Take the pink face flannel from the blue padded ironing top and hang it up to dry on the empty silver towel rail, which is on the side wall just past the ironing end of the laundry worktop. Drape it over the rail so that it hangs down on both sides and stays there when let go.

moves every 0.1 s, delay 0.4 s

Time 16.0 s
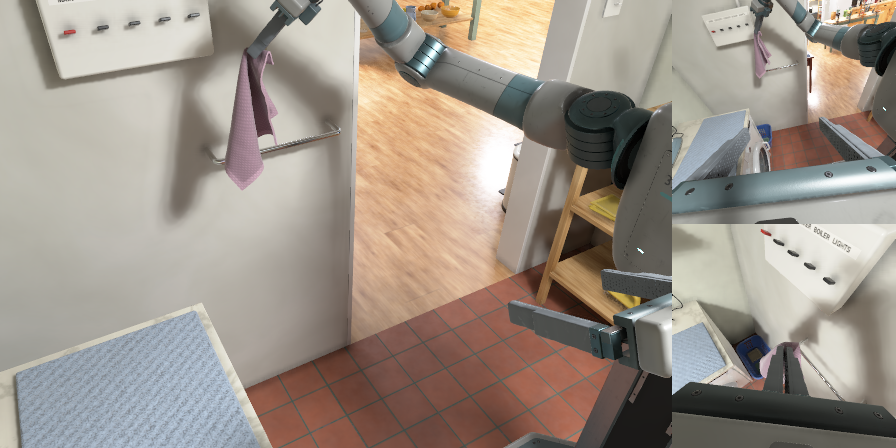C536 R459597529436574519527500596004e552607549 L566610364463550578591503541128e622645274

hold
hold
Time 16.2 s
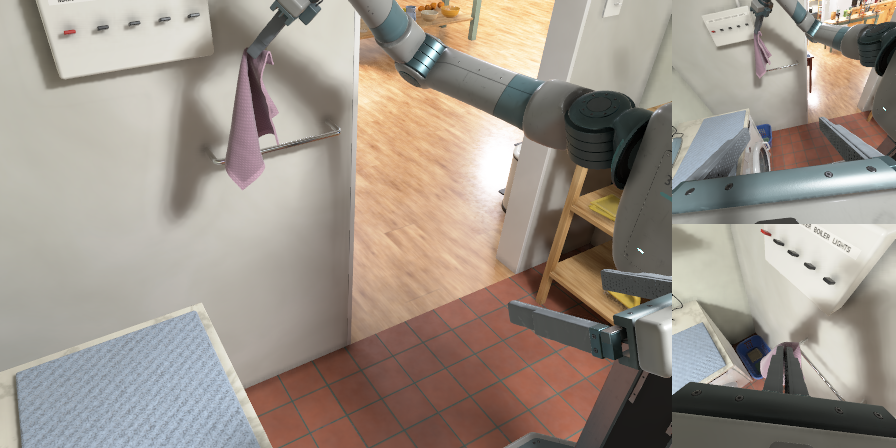C536 R459597529436574519527500596004e552607549 L566610364463550578591503541128e622645274

hold
hold
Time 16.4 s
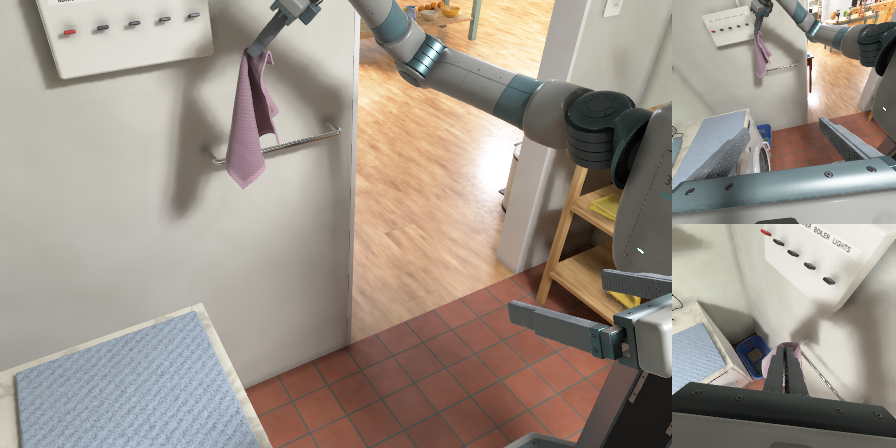C536 R459597529436574519527500596004e552607549 L566610364463550578591503541128e622645274

hold
hold
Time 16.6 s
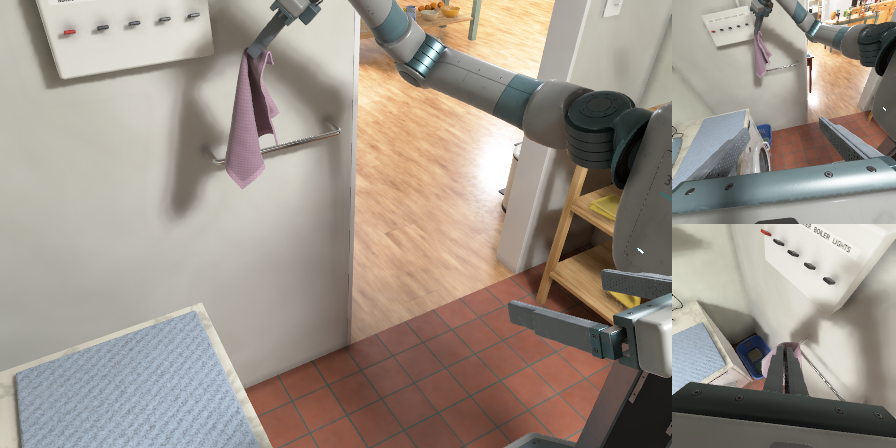C536 R459597529436574519527500596004e552607549 L566610364463550578591503541128e622645274

hold
hold
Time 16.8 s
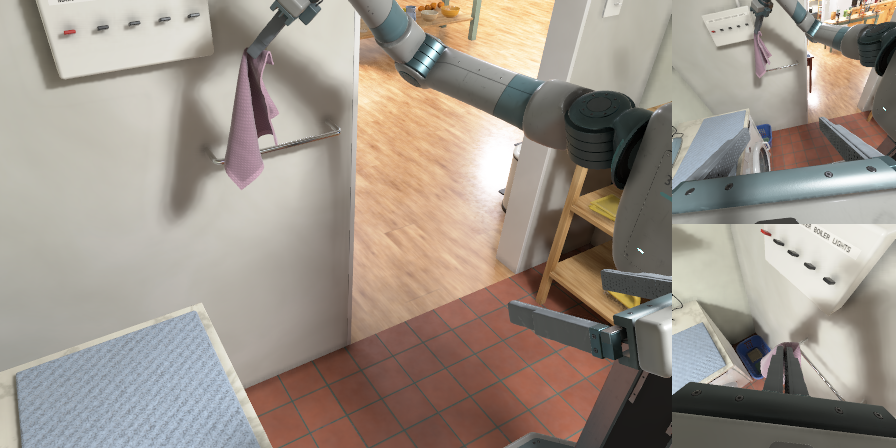C536 R459597529436574519527500596004e552607549 L566610364463550578591503541128e622645274

hold
hold
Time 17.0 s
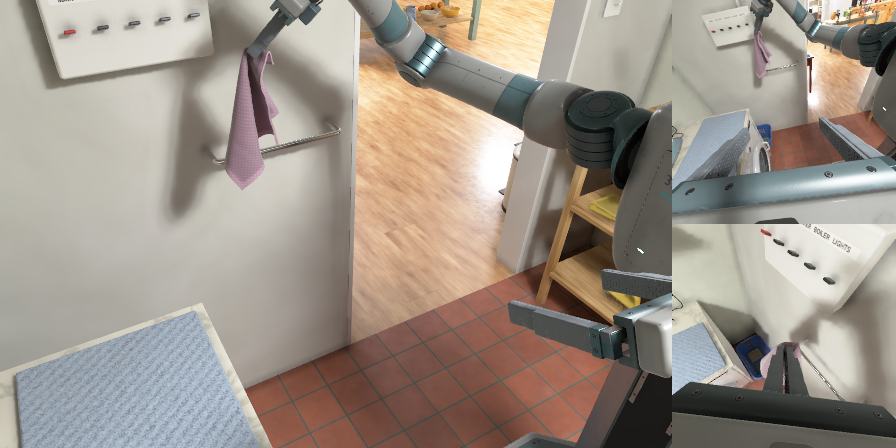C536 R459597529436574519527500596004e552607549 L566610364463550578591503541128e622645274

hold
R503498512500502500500
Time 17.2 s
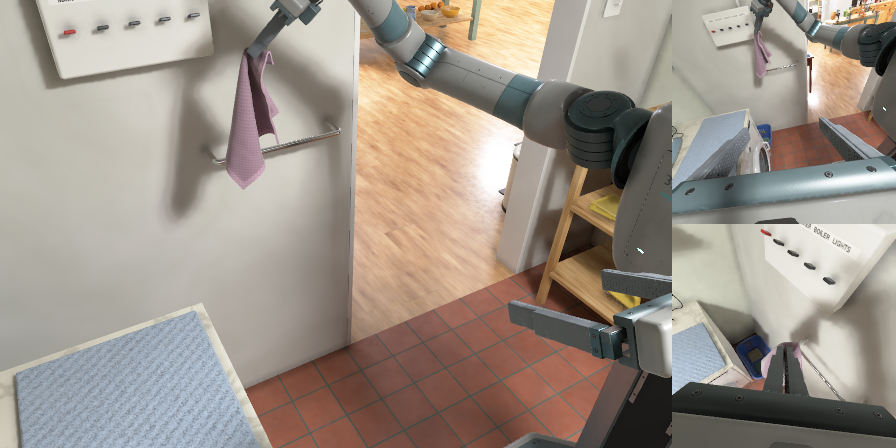C536 R459597529436574519527500596004e552607549 L566610364463550578591503541128e622645274

R503497525500504500500
R504496543500507500500
R504495556500509501500
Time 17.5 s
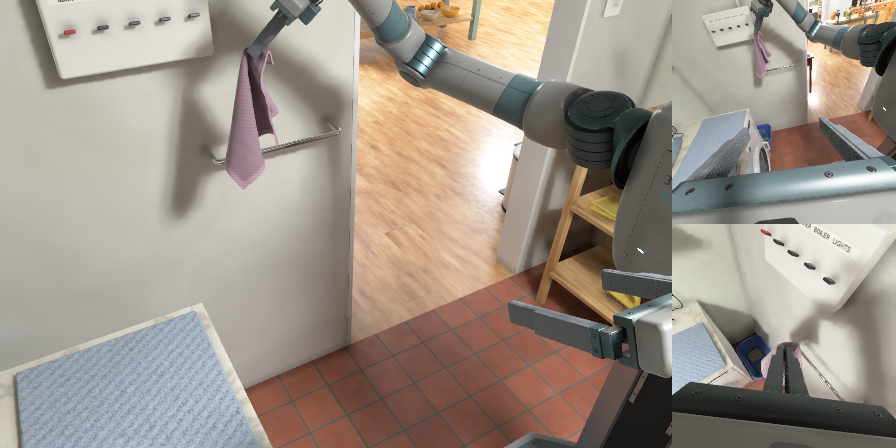C536 R459597529436574519527500596004e552607549 L566610364463550578591503541128e622645274

R505495564500510501500
R505495568500511501500
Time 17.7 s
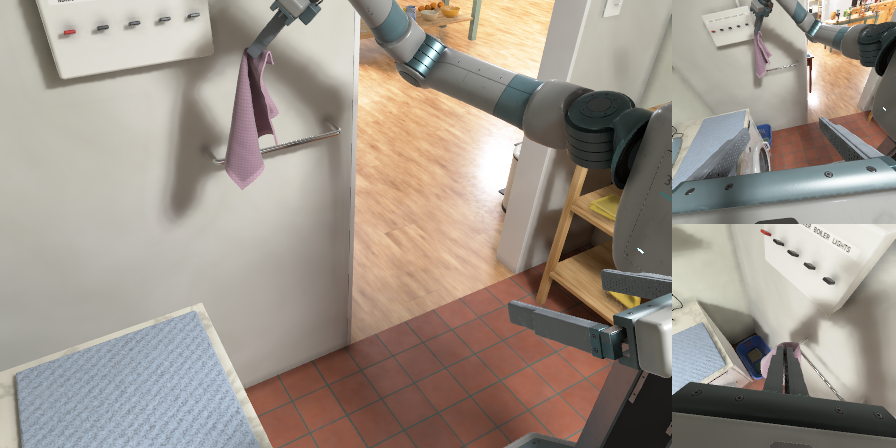C536 R459597530436574519528500596004e553607550 L566610364463550578591503541128e622645274

R505494569500512500500
R505494569500512500500
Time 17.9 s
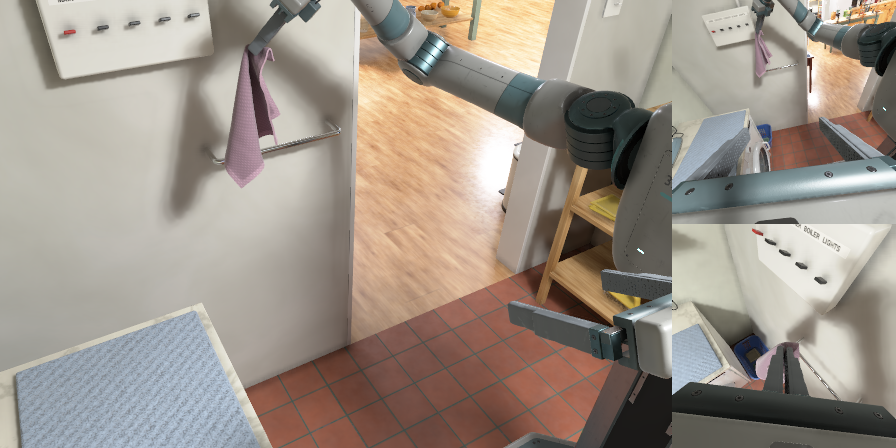C536 R460596535437575521530500595004e555606551 L566610364463550578591503541128e622645274

R504495569501512500500
R504495567501511501500
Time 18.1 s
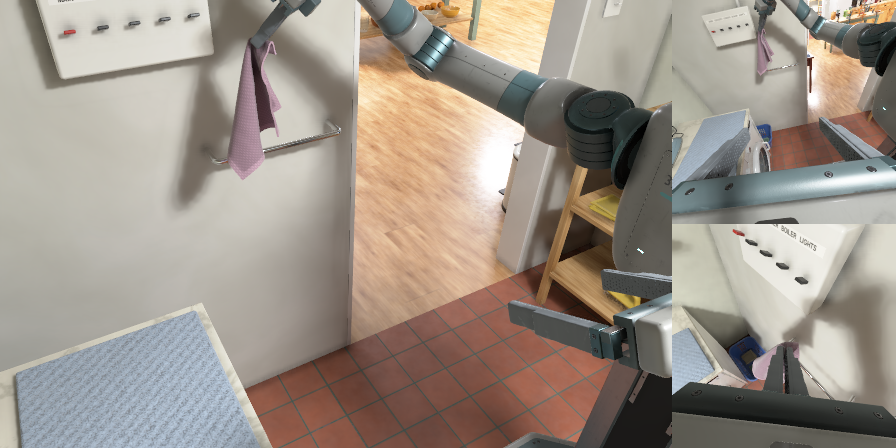C536 R460596548438574524537500593004e561603555 L566610364463550578591503541128e622645274

R504496559501509501500
R502497550501507501500
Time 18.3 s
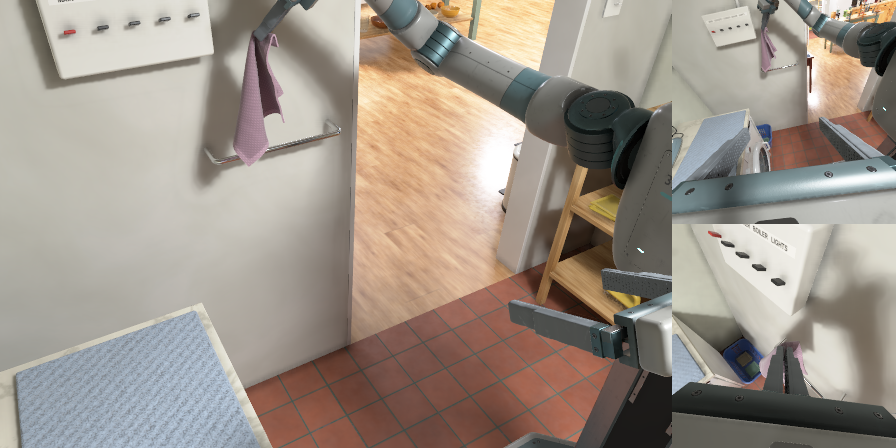C536 R461595559440575528542500591004e562602556 L567610364463550578591503541128e622645274

R500498540
R497500534501503500500
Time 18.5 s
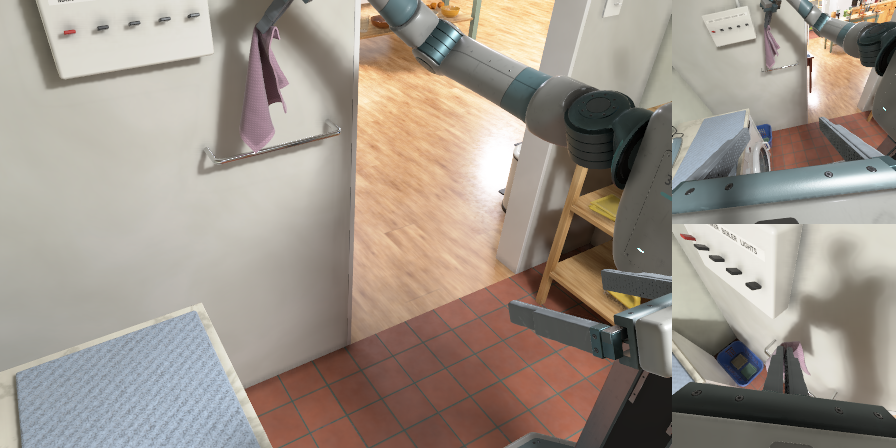C536 R461594570441575531548500588004e563602556 L566610364463550578591503541128e622645274

R496503530
R495507526
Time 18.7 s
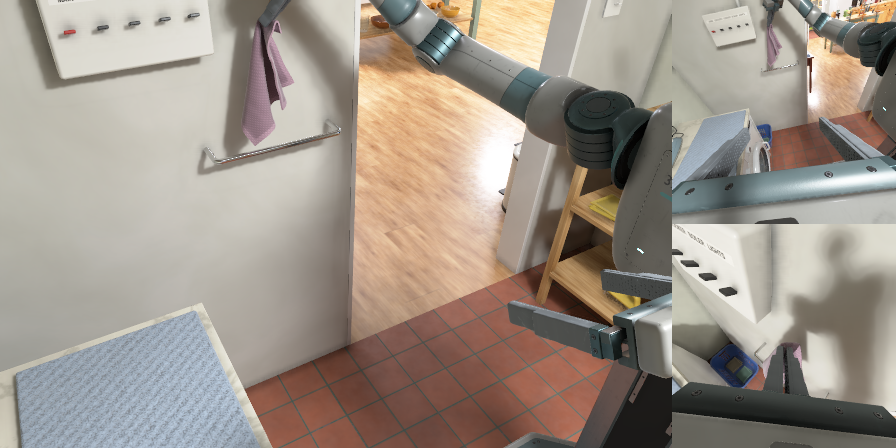C536 R461594578442575534551501586004e563602556 L566610364463550578591503541128e622645274

R497517520
R499526512e531488519
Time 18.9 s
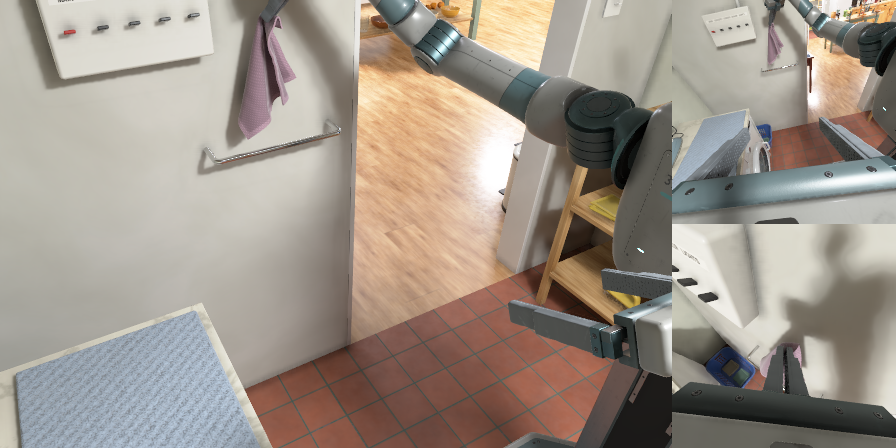C536 R461594585443574535553501585004e561602555 L566610364463550578591503541128e622645274

R502534505e543481525
R503539501499500500500
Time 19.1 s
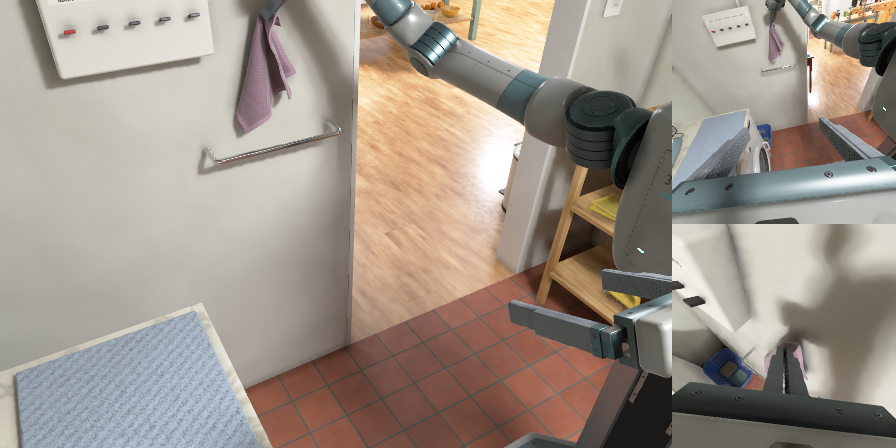C536 R460595591444574536554500584004e558603553 L566610364463550578591503541128e622645274

R504549499498499499500
R503559499497499498500
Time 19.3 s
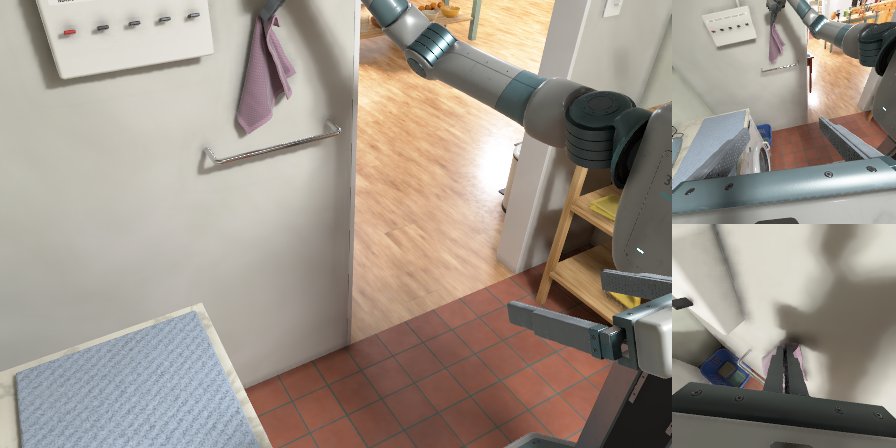C536 R459596594444574536554500584004e559603554 L566610364463550578591503541128e622645274

R503565499497499497500
R503568499497500497500
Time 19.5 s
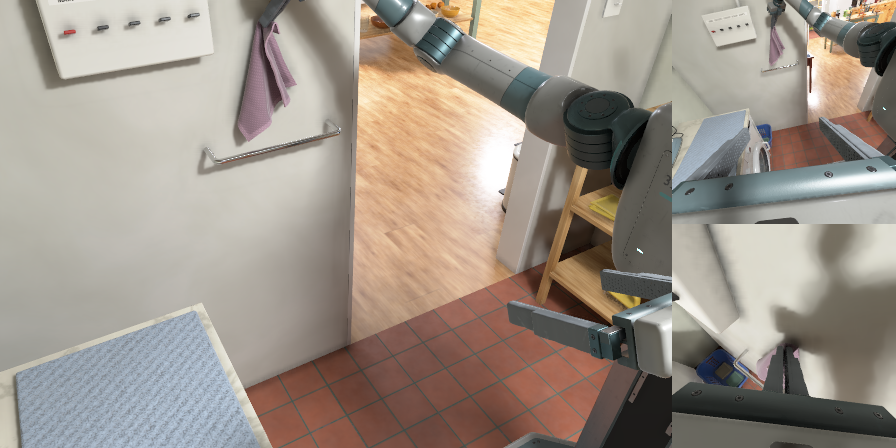C536 R459603595444574538555499584004e569598559 L566610364463550578591503541128e622645274

R504568499498500497500
R505568498498500497500
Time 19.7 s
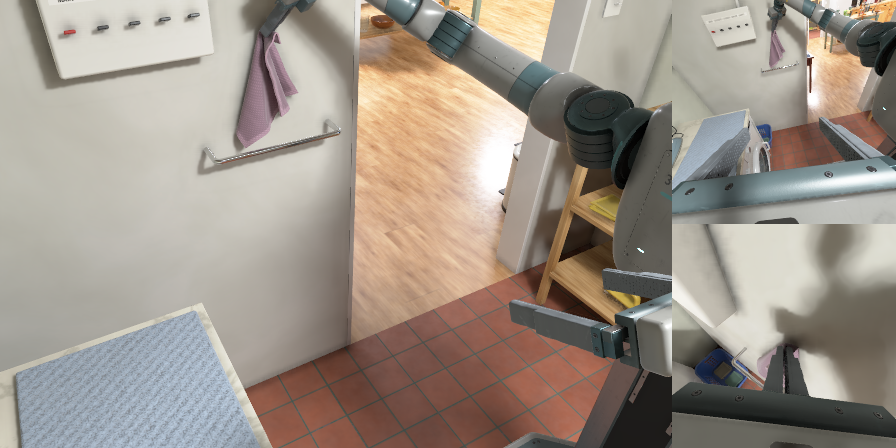C536 R459608595444574537555499584004e572597561 L567610364463550578591503541128e622645274

R507566492498499497500
R510563486497498496500
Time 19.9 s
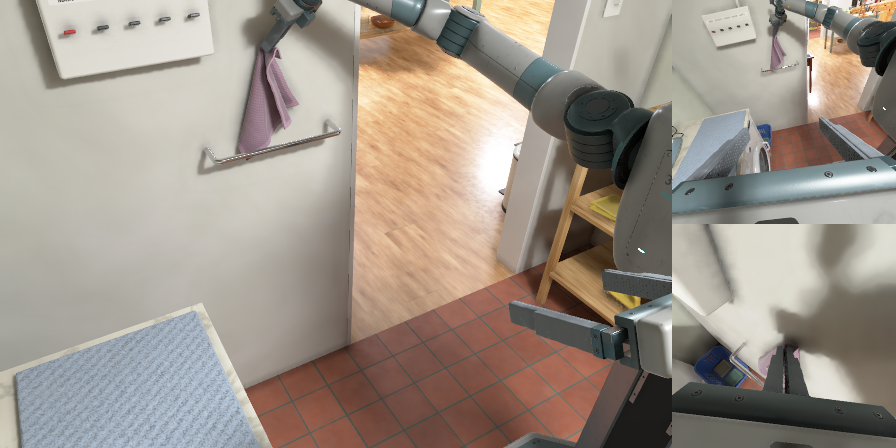C536 R459618595445575536554499584004e576595563 L566610364463550578591503541128e622645274

R515556477497497496500e507503503
R519548469497496496500e508499503
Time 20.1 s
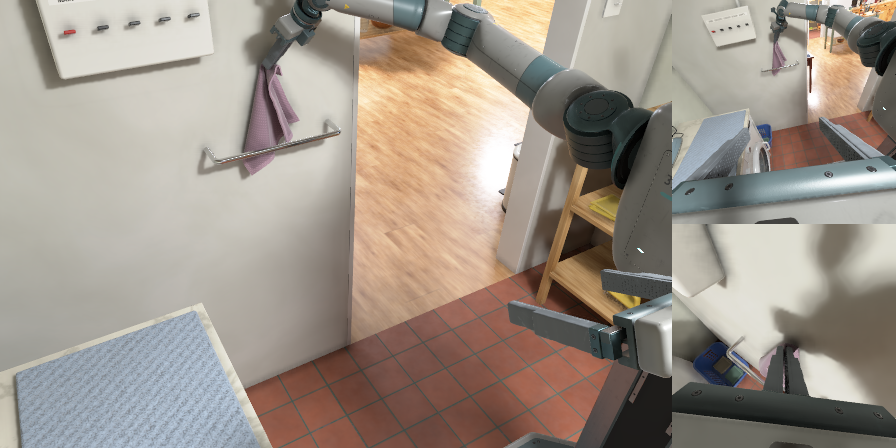C536 R459629595446577535554500584004e579594564 L566610364463550578591503541128e622645274

R523540461498495496500e512498504
R526534457498494496500
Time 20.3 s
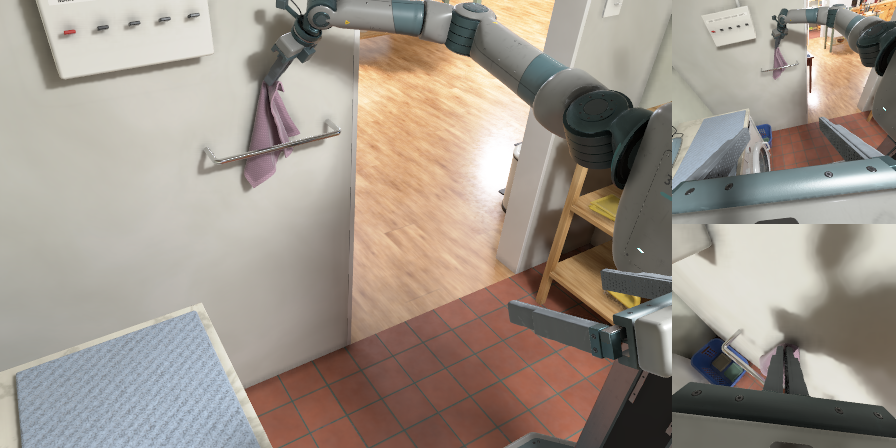C536 R459640595447578534554500584004e580594564 L566610364463550578591503541128e622645274

R526532457497494496500
R524534460497495496500
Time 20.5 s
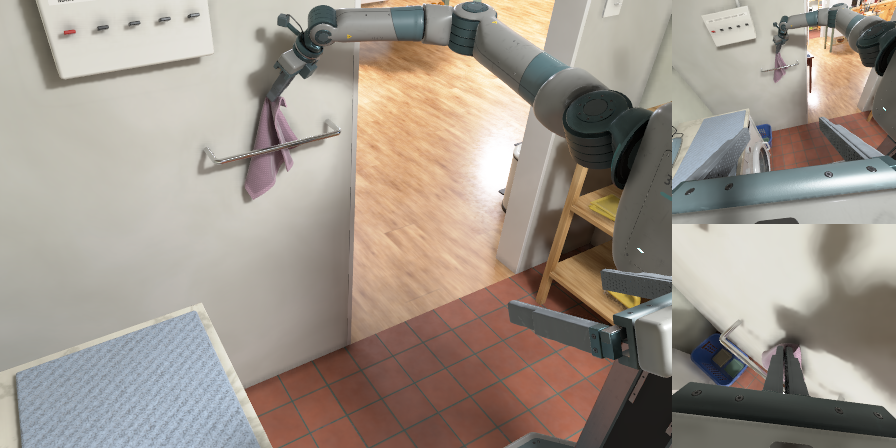C536 R462652591448580532552500585004e582594565 L566610364463550578591503541128e622645274

R519539468498496497500
R514543476499497498500
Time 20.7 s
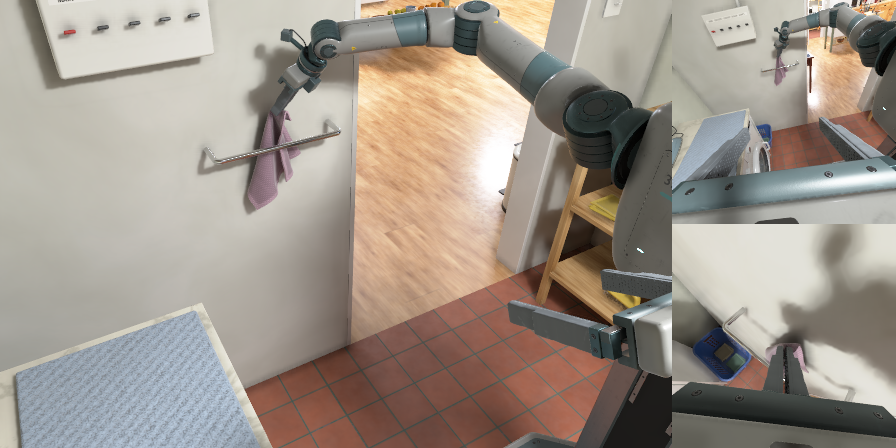C536 R464657586449581530550500586004e584593565 L566610364463550578591503541128e622645274

R510546484499498499500
R506546491
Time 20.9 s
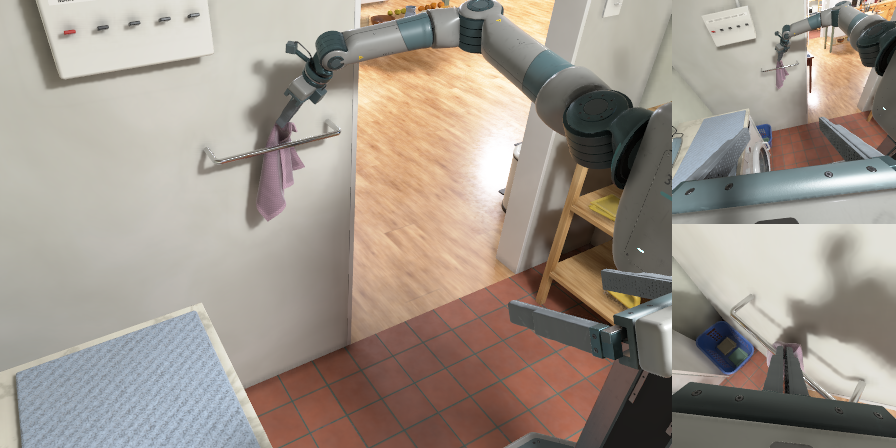C536 R468662579450582528547499588004e586592566 L566610364463550578591503541128e622645274

R504543496
R502538501
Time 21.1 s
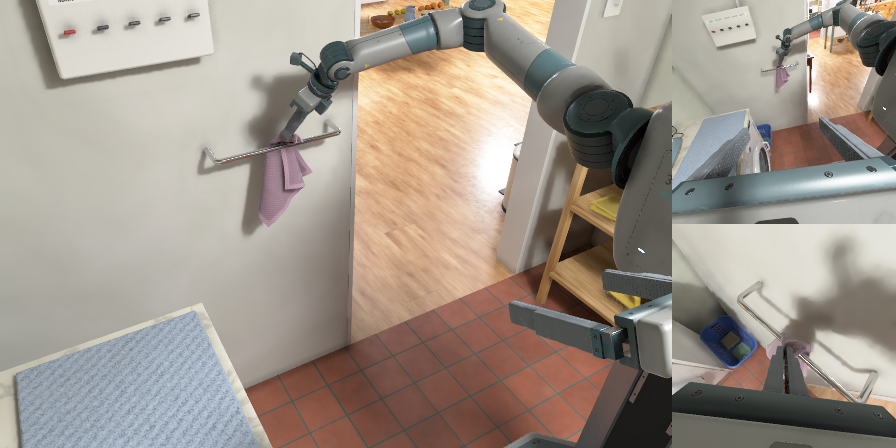C536 R471668574450583526545500589004e587592566 L567610364463550578591503541128e622645274

R500533504
R498528506
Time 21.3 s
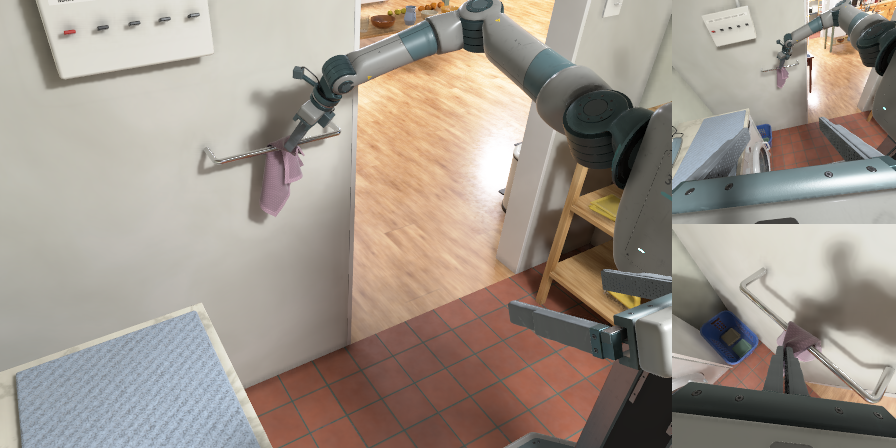C536 R472676571451583525544500590004e586592566 L566610364463550578591503541128e622645274

R497524508
R497521508
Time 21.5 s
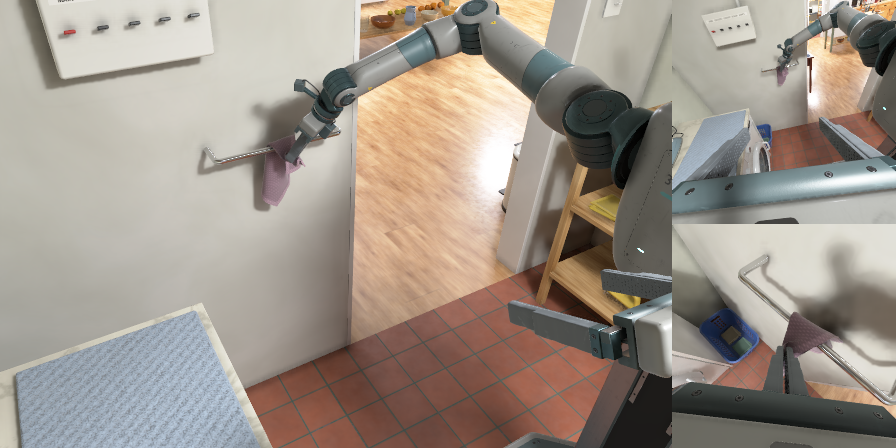C536 R473685570451584524544500590004e583594565 L566610364463550578591503541128e622645274

R498514506
hold
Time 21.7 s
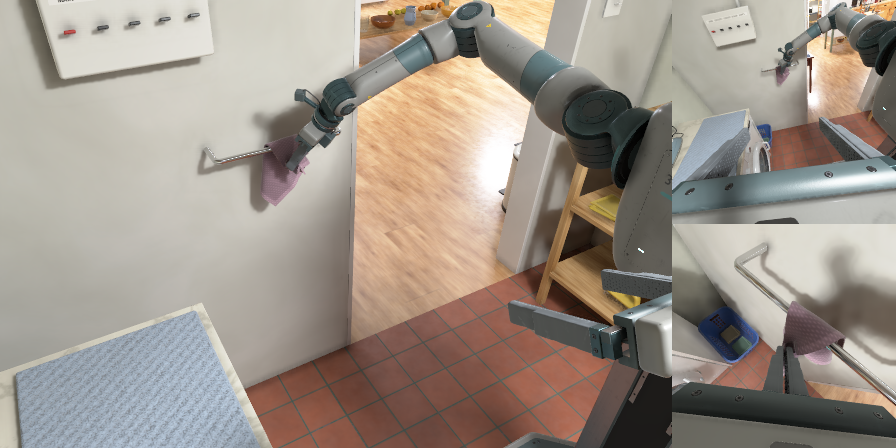C536 R473689570451584524544500590004e582595565 L566610364463550578591503541128e622645274

hold
hold
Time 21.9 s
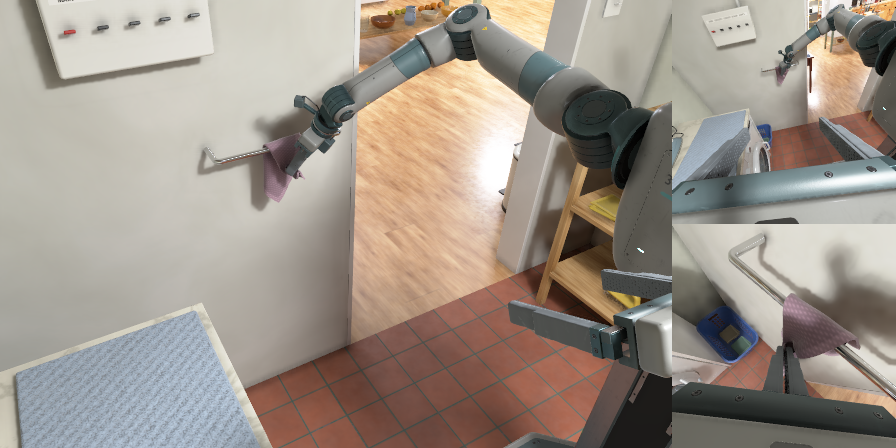C536 R472694572451584524544500590004e579597564 L566610364463550578591503541128e622645274

hold
R501499500
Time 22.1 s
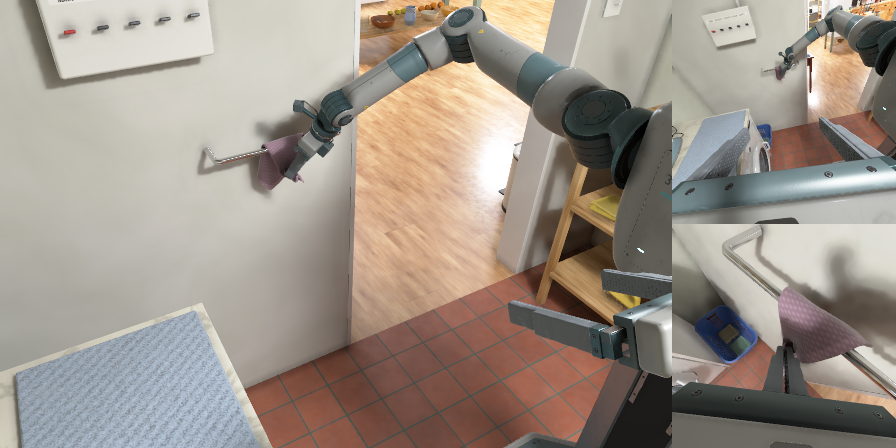C536 R471696573451584524544500590004e579598564 L566610364463550578591503541128e622645274

hold
hold
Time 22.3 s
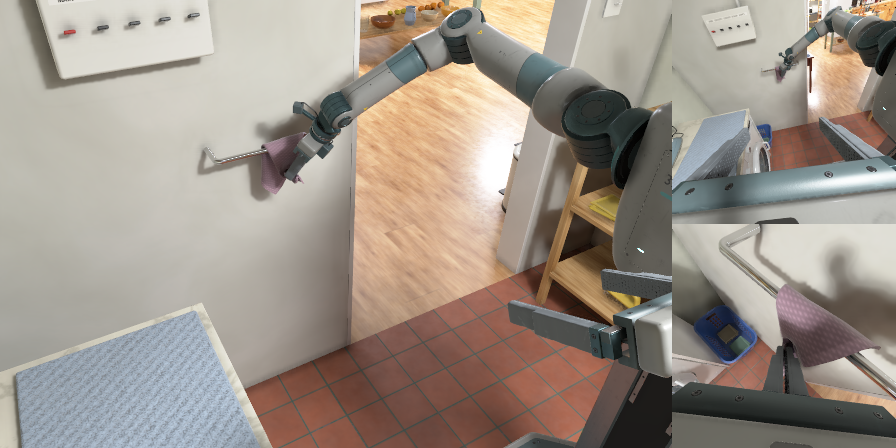C536 R471697573451584524544500590004e578598564 L566610364463550578591503541128e622645274

hold
hold
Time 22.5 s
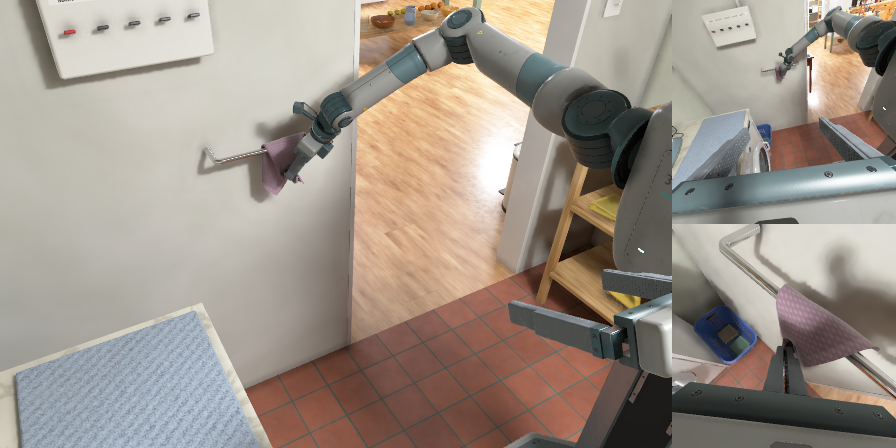C536 R471697573451584524544500590004e578598564 L566610364463550578591503541128e622645274

hold
R502503499
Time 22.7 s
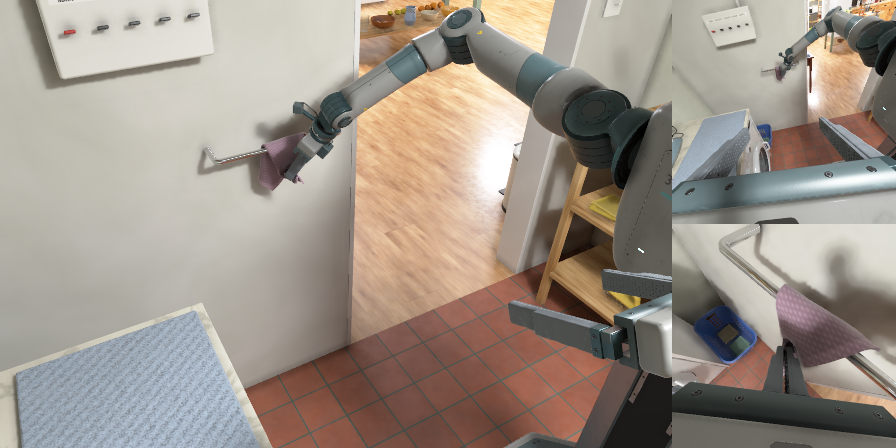C536 R471697573451584524544500590004e578598564 L566610364463550578591503541128e622645274

R502507498
R502511498
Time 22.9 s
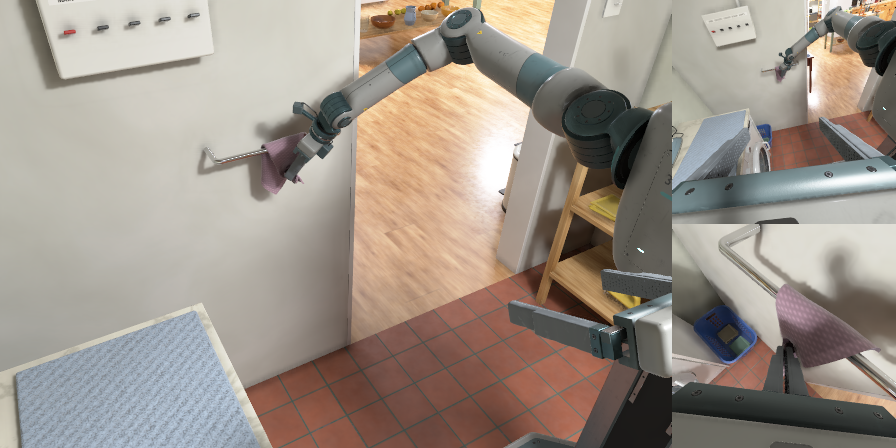C536 R471697573451584524544500590004e578598564 L566610364463550578591503541128e622645274

R502511498
R502508499
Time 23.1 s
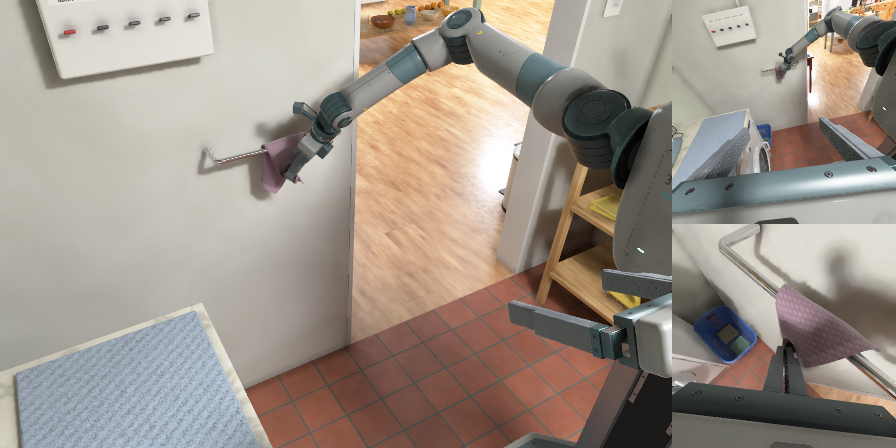C536 R471697573451584524544500590004e578598564 L566610364463550578591503541128e622645274

hold
hold
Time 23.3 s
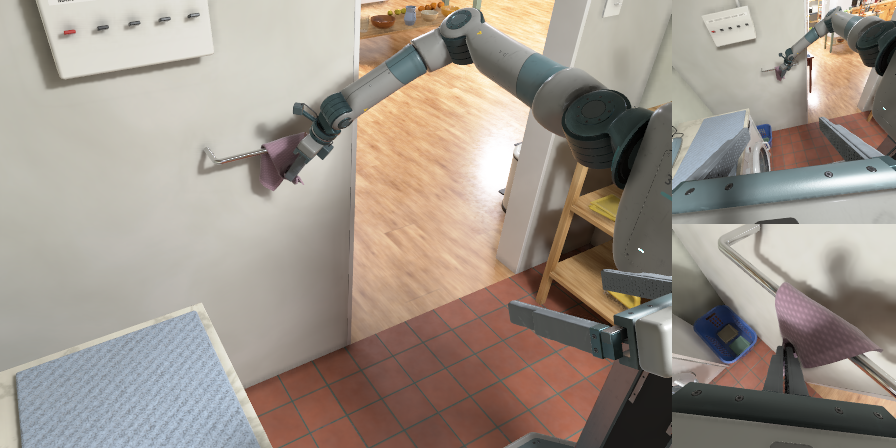C536 R471698573451584524544500590004e578598564 L566610364463550578591503541128e622645274

hold
hold
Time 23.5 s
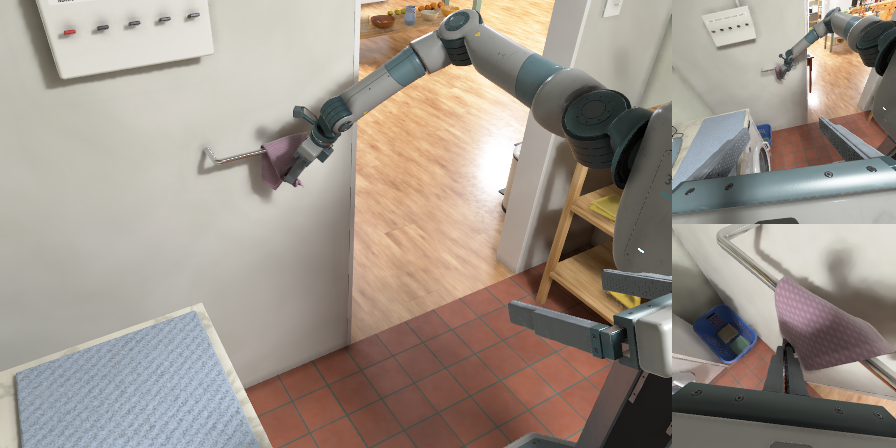C536 R471700573451584524544500590004e577599563 L566610364463550578591503541128e622645274

hold
hold
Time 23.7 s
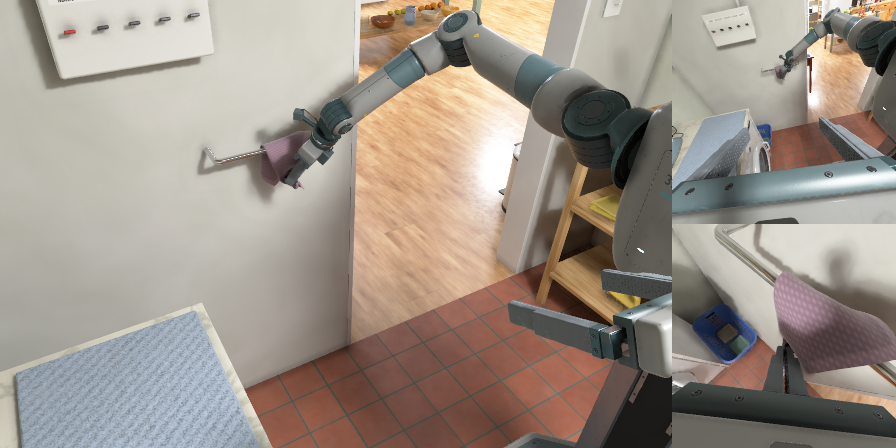C536 R471702573451584524544500590004e576599563 L566610364463550578591503541128e622645274

hold
hold
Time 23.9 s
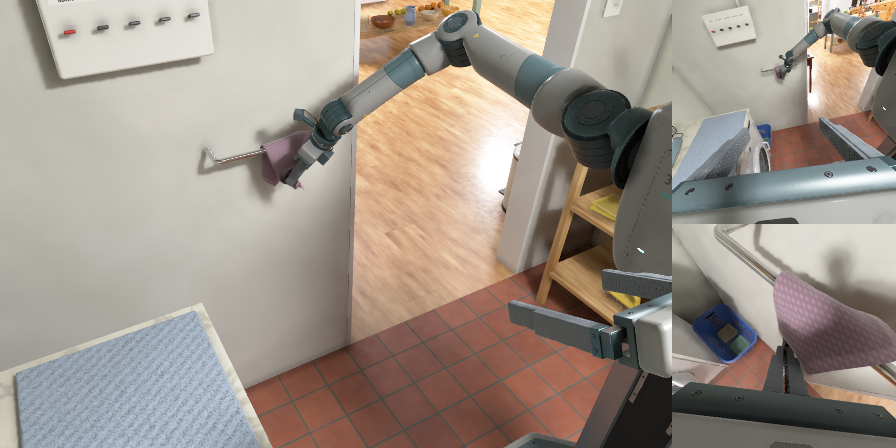C536 R471702573451584524544500590004e576599563 L566610364463550578591503541128e622645274

R502499500500500500540
R502499500500500500540
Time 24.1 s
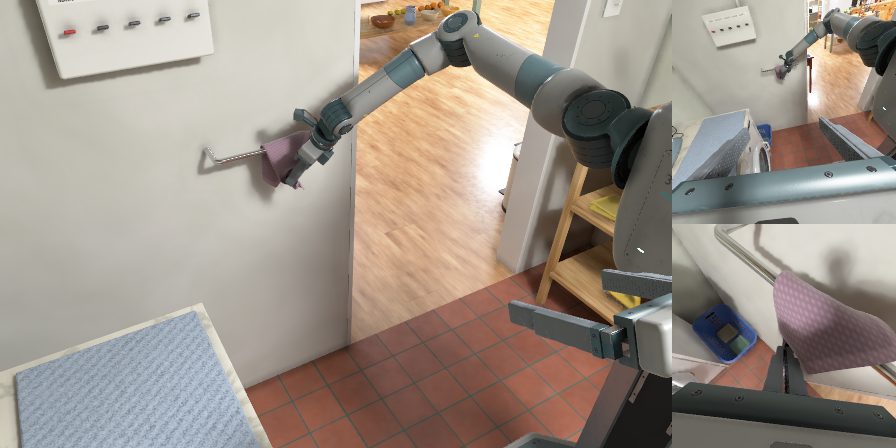C536 R471702573451584524544500590004e576599563 L566610364463550578591503541128e622645274

R502499500500500500540
R501498499500500500520
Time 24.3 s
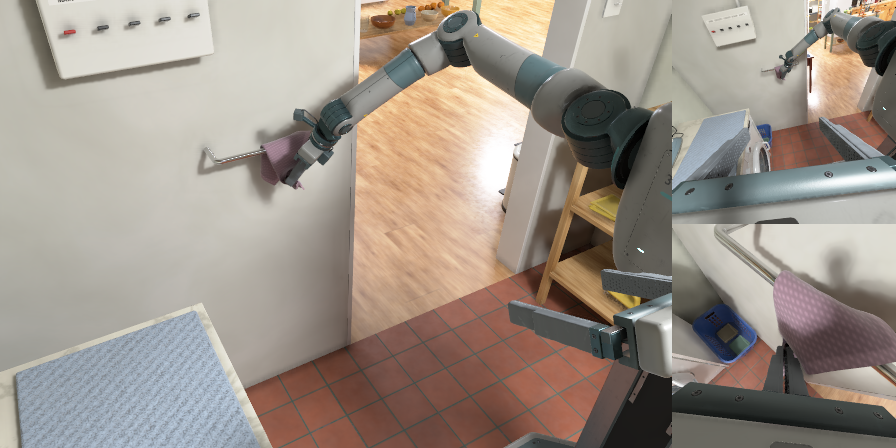C536 R471702573451584524544500590004e576599563 L566610364463550578591503541128e622645274

R501498499
hold
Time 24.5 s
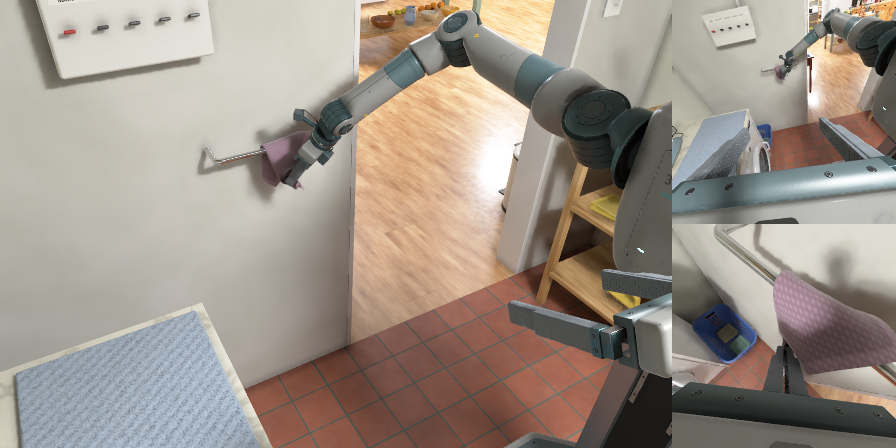C536 R471702573451584524544500590007e576599563 L566610364463550578591503541128e622645274

R502499499
R507499493
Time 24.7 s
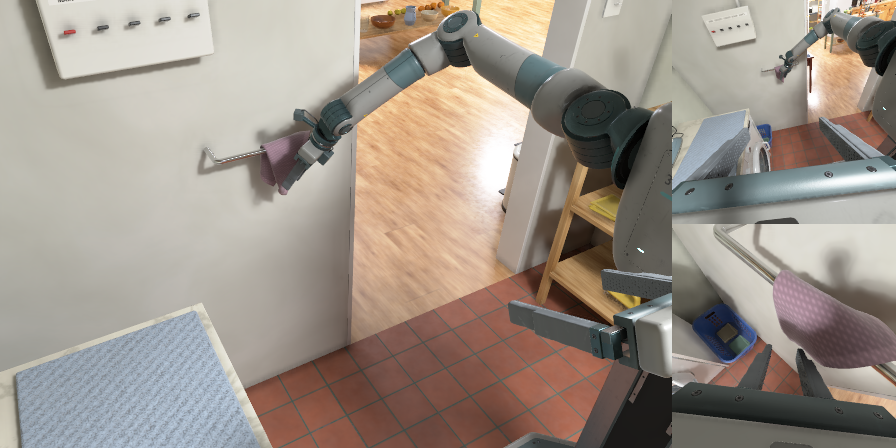C536 R471702573451584524544500590057e576599563 L566610364463550578591503541128e622645274

R513500485500500500503
R518499478
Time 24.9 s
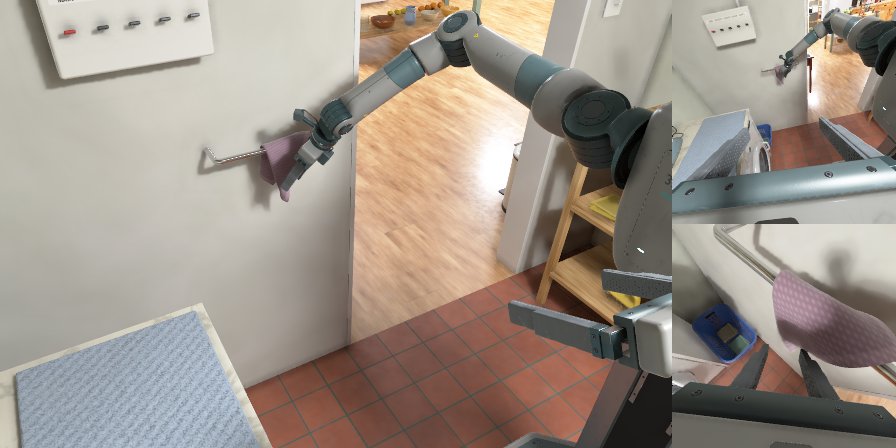C536 R471702573451584524544500590056e576599563 L566610364463550578591503541128e622645274

R521497472500500500515
R523492466e511496504
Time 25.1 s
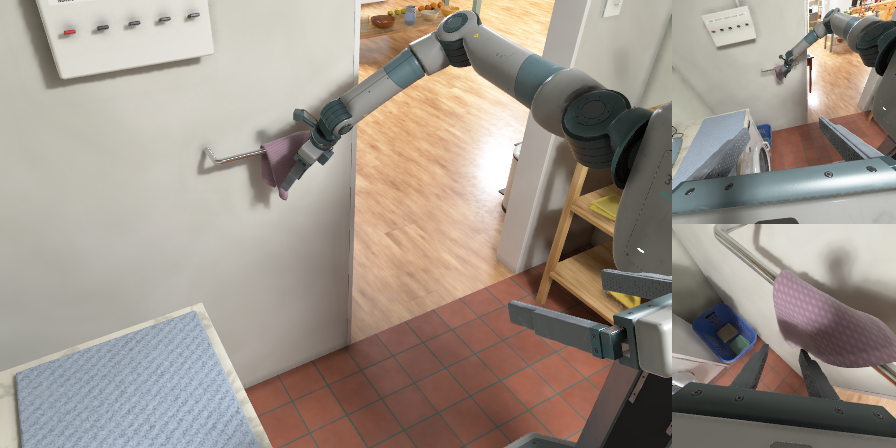C536 R471702573451584524544500590056e576599563 L566610364463550578591503541128e622645274

R523486460500500500517e514496505
R523481456
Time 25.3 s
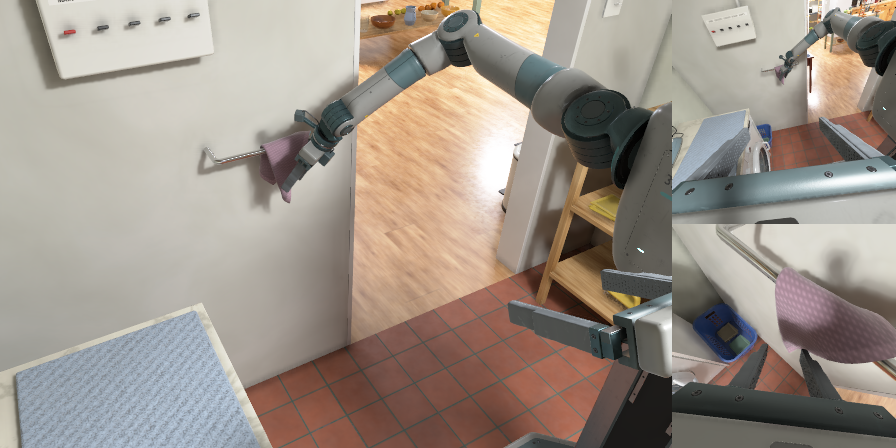C536 R473702570451584524544500590059e578598564 L566610364463550578591503541128e622645274

R522477455500500500509
R519479460
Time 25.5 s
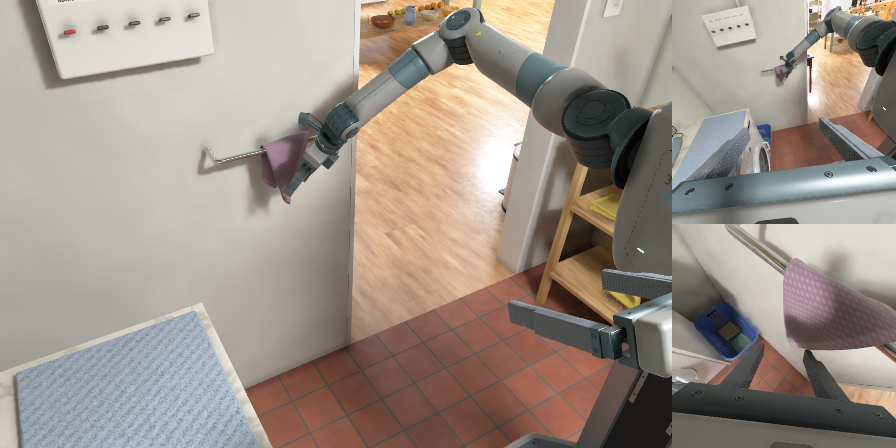C536 R476702566451584524544500590074e579597564 L566610364463550578591503541128e622645274

R515482468
R510489480
